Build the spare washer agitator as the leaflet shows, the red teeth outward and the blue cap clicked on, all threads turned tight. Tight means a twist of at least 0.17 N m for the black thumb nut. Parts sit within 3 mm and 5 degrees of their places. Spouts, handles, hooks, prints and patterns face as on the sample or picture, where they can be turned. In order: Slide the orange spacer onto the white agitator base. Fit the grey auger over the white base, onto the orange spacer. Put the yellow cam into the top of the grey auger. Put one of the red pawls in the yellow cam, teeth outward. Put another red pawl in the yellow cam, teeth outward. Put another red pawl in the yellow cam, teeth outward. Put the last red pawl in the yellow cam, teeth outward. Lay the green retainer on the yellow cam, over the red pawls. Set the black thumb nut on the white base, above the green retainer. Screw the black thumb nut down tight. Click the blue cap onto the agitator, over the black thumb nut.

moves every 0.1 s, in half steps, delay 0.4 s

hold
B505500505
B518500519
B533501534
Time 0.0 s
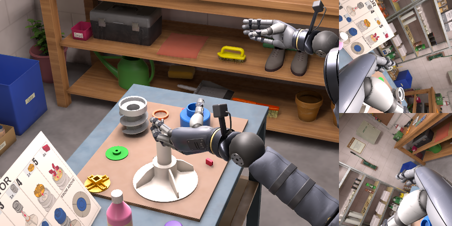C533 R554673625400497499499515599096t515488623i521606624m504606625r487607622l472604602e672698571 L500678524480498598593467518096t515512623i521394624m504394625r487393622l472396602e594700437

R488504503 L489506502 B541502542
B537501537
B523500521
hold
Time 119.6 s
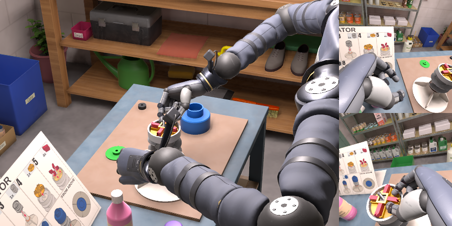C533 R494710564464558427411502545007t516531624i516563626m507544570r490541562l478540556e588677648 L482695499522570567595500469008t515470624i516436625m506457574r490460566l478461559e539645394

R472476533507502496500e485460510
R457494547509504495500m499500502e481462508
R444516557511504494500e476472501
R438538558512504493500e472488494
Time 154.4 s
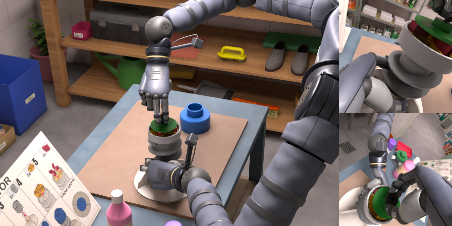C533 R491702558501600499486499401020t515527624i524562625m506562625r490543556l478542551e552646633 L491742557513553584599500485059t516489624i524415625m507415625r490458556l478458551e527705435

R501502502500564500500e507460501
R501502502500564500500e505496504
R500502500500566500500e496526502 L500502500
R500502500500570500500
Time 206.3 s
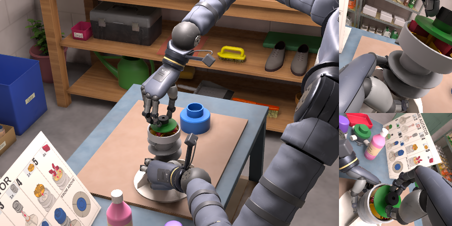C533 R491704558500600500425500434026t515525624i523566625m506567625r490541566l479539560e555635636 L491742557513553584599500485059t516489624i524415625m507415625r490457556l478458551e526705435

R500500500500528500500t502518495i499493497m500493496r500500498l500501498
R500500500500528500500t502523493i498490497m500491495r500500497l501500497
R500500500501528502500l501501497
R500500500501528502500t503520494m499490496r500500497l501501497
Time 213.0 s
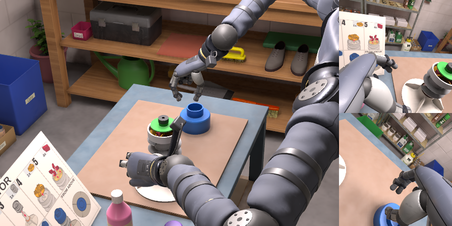C533 R510721612500600500404500528035t515522624i524571625m507572626r490540566l478539559e590644656 L484705511519566572597500474082t515502624i524405625m506404625r490460566l479461559e530653399

R507516526500506500500 L497482477
R502508512 L499490489
R502504504
L500500500
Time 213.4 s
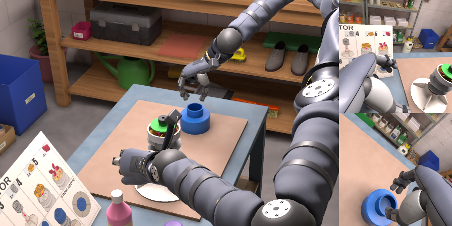C533 R514728623500600500406500534035t515522624i524571625m507572626r490540566l478539559e597647657 L482697501521570569596500471082t515502624i524405625m506404625r490460566l479461559e537647395

hold
hold
R500506500t500491501i500510501m500509500
R500514500t500483501i500518501m500518500e490498498
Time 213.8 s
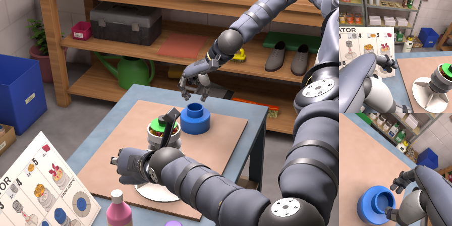C533 R514729625500600500407500536035t515522624i524571625m507572626r490540566l478539559e599648657 L482695499522570568595500470082t515502624i524405625m506404625r490460566l479461559e540645394

R498526501t500483500i500518500m500518500
R498534501
R500538500i500504499
R500534500t500498500
R500528500
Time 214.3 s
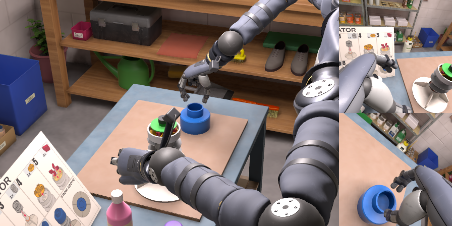C533 R515731625500600500407500536051t515514625i524580626m507580626r490540566l478539559e599648657 L482695499522570568595500470082t515502624i524405625m506404625r490460566l479461559e540645394

R500520500
R500512500
R500506500
hold
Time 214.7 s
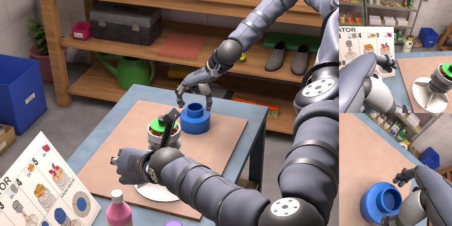C533 R514738625500600500407500536073t515503624i524591625m507591626r490540566l478539559e596651657 L482695499522570568595500470082t515502624i524405625m506404625r490460566l479461559e540645394

hold
hold
Rt500505500i500494500m500495500
hold
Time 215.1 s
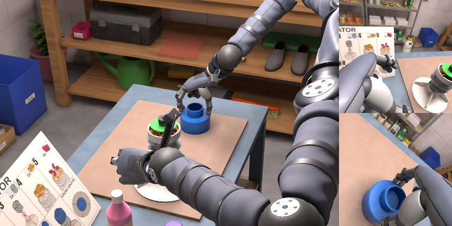C533 R514741625500600500407500536073t515503624i524591625m507591626r490540566l478539559e595653656 L482695499522570568595500470082t515502624i524405625m506404625r490460566l479461559e540645394

Rt500505500i500494500m500495500
Rt500505500i500494500m500495500
Ri500494500m500495500
Rt500504500i500495500m500495500
Rt500504500i500495500m500495500
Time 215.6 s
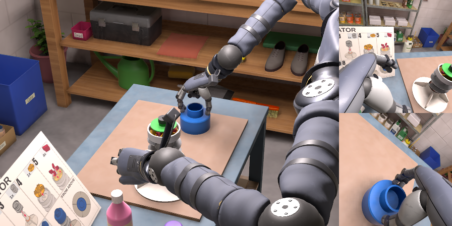C533 R514741625500600500407500536063t515507624i524585625m507586626r490540566l478539559e595653656 L482695499522570568595500470082t515502624i524405625m506404625r490460566l479461559e540645394

Rt500504500i500495500m500494499
Rt500504500i500495500m500494499
Rt500499500i500501500m500495500
Rt501504500i500499500m500499500
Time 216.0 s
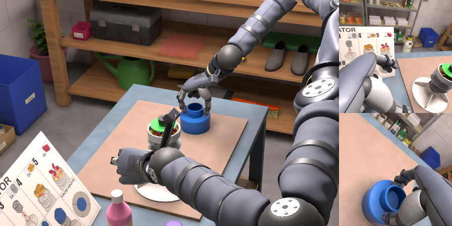C533 R514741625500600500407500536054t515511624i524579625m507581626r490540566l478539559e595653656 L482695499522570568595500470082t515502624i524405625m506404625r490460566l479461559e540645394

Rt501513499i499495499m500496499r500500498l501500498
Rt502521497i499490499m499492498r500500497
Rt501522496i499489498m499490497l501500497
Rt501523496i499487498m500488497r500500497
Rr500500497l501500497
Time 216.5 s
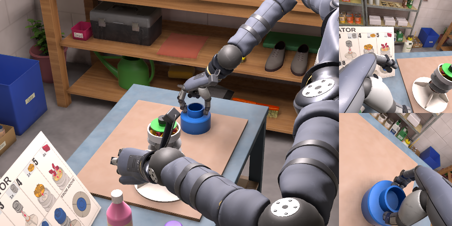C533 R514741625500600500407500536048t515514625i524577625m507577625r490540566l479539559e595653656 L482695499522570568595500470082t515502624i524405625m506404625r490460566l479461559e540645394

R500500500
Rr500500497l500500498
R500498500l500500498
R500496500
